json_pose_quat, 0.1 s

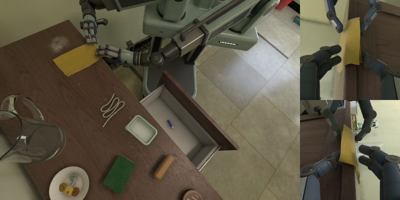R 276 -512 218, 95 30 -5, 7 -6 100, 31, tips 0 -24 146, 12 24 147, -12 24 147. L 327 -466 217, -5 -99 -14, -14 15 -98, 32, tips 0 25 146, 12 -24 147, -12 -24 146. Camera 726 -295 759, -37 10 -92, -7 99 14
{"right": {"position": [0.276, -0.512, 0.218], "rotation": [0.386, 0.452, 0.565, 0.573], "gripper": 0.031, "thumb": [0.000, -0.024, 0.146], "index": [0.012, 0.024, 0.147], "middle": [-0.012, 0.024, 0.147]}, "left": {"position": [0.327, -0.466, 0.217], "rotation": [0.066, 0.038, -0.755, 0.651], "gripper": 0.032, "thumb": [0.000, 0.025, 0.146], "index": [0.012, -0.024, 0.147], "middle": [-0.012, -0.024, 0.146]}}

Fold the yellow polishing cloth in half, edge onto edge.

{"right": {"position": [0.270, -0.507, 0.222], "gripper": 0.021, "thumb": [0.000, -0.018, 0.146], "index": [0.012, 0.019, 0.147], "middle": [-0.012, 0.019, 0.147]}, "left": {"position": [0.320, -0.459, 0.221], "gripper": 0.023, "thumb": [0.000, 0.020, 0.146], "index": [0.012, -0.019, 0.147], "middle": [-0.012, -0.019, 0.146]}}
